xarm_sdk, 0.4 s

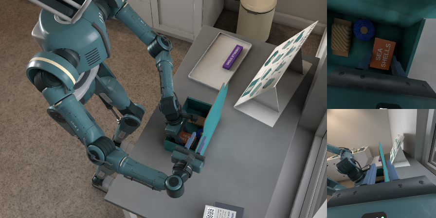R 593 -200 1038, 9 100 -4, 100 -9 -2, 30. L 498 -101 825, 29 -4 -96, -10 -99 1, 51. Base. Camera 793 -904 2322, -24 51 -83, 94 35 -5
right.set_servo_cartesian([592.9, -199.6, 1038.3, -154.5, -87.4, 59.3])
right.set_gripper_position(235)
left.set_servo_cartesian([498.4, -101.1, 825.4, 179.4, -16.9, -5.6])
left.set_gripper_position(393)
base.move(0.0, 0.0, 0.0)

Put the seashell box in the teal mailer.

right.set_servo_cartesian([592.8, -199.7, 1038.3, -154.4, -87.4, 59.2])
left.set_servo_cartesian([498.2, -101.7, 802.6, 179.0, -16.7, -5.5])
left.set_gripper_position(501)
